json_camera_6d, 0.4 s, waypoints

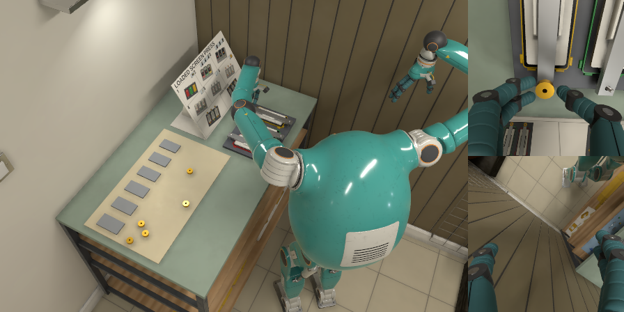R 662 -233 1594, 0 62 79, -97 18 -15, 126, tips 0 -75 146, 12 74 147, -12 74 147. L 76 -240 1967, 0 61 79, -47 70 -54, 28, tips 0 23 145, 12 -22 146, -12 -22 146. Base. Camera 2262, 0 -62 -79
{"right": {"position": [0.662, -0.233, 1.594], "rotation": [0.235, 0.765, -0.599, -0.972, 0.183, -0.147], "gripper": 0.126, "thumb": [0.000, -0.075, 0.146], "index": [0.012, 0.074, 0.147], "middle": [-0.012, 0.074, 0.147]}, "left": {"position": [0.076, -0.240, 1.967], "rotation": [0.884, 0.372, -0.285, -0.468, 0.699, -0.541], "gripper": 0.028, "thumb": [0.000, 0.023, 0.145], "index": [0.012, -0.022, 0.146], "middle": [-0.012, -0.022, 0.146]}, "base": [0.000, 0.000, 0.000]}

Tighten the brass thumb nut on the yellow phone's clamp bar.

{"right": {"position": [0.662, -0.233, 1.594], "rotation": [0.235, 0.765, -0.599, -0.972, 0.183, -0.147], "gripper": 0.126, "thumb": [0.000, -0.075, 0.146], "index": [0.012, 0.074, 0.147], "middle": [-0.012, 0.074, 0.147]}, "left": {"position": [0.075, -0.240, 1.967], "rotation": [0.589, 0.639, -0.495, -0.808, 0.466, -0.360], "gripper": 0.018, "thumb": [0.000, 0.018, 0.146], "index": [0.012, -0.019, 0.147], "middle": [-0.012, -0.015, 0.146]}, "base": [0.000, 0.000, 0.000]}
